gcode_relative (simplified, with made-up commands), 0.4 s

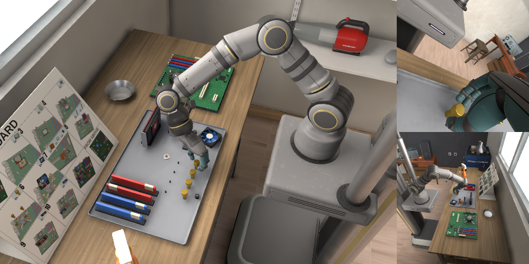R 382 169 37, 0 0 -100, -87 50 1, 26, tips 13 20 104, 18 58 105, 4 59 105. Base. Camera 207 797 926, 18 -63 -76, -95 -31 3

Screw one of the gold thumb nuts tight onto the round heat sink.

G91 G1 X0.0 Y0.0 Z0.0 A0.0 B0.0 C0.0 S15.8
M100 (thumb) 0.0 4.4 0.0
M100 (index) 0.0 -6.1 -0.4
M100 (middle) 0.0 -5.5 -0.4
